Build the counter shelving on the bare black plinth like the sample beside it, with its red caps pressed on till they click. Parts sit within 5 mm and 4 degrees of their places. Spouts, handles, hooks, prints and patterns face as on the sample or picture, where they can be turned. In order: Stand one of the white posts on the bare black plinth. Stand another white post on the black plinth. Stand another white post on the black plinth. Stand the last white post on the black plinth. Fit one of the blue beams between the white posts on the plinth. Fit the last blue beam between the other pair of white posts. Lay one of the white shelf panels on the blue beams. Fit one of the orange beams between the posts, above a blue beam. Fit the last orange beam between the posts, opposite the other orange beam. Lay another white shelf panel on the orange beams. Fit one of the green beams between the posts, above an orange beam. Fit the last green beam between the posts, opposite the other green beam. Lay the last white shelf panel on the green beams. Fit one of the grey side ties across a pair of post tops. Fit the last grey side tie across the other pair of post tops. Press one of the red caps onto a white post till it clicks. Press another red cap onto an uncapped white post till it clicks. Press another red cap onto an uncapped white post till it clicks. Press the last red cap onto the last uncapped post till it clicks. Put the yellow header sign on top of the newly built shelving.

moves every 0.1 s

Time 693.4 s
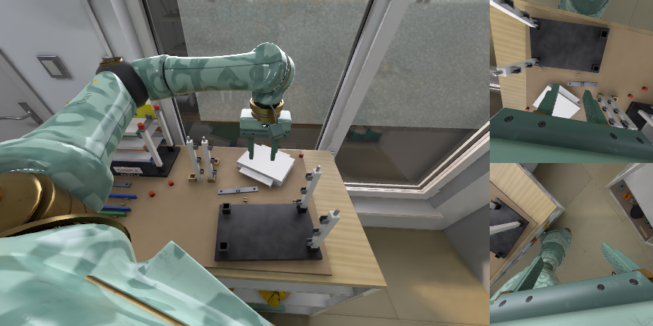C545 R602558249500600501583500444110e624516180 L510584342500600500400500503045e438534343 E534545

L468501527500468500500
L468501527501468500500
L468501526501467501500
L468501526500467501500
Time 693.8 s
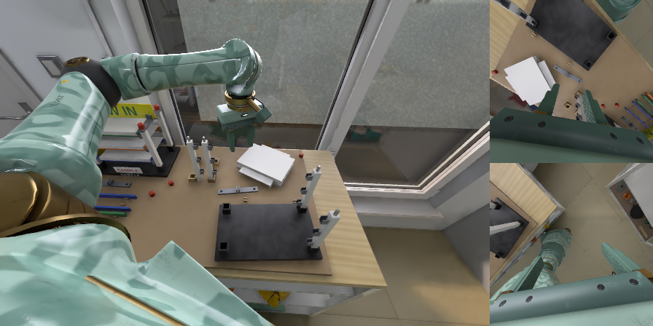C545 R602558249500600501583500444110e624516180 L496584354500600500411500454045e425534339 E534545

L468501527500468500500
L467501527500468500500
L467501527500468501500
L469502526500469501500
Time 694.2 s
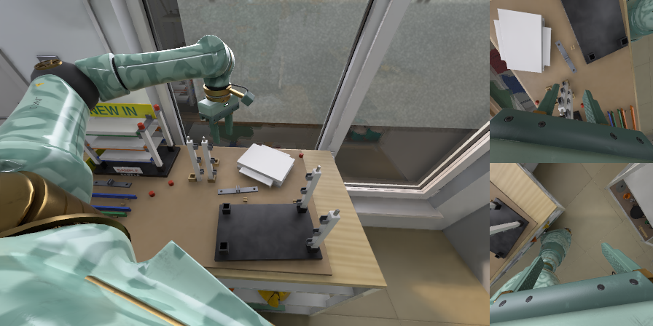C545 R602558249500600501583500444110e624516180 L481585366500600500444499417045e416534335 E534545

L470502526501469500500
L472503523501472500500
L476504519500476501500
L481506515500482501500
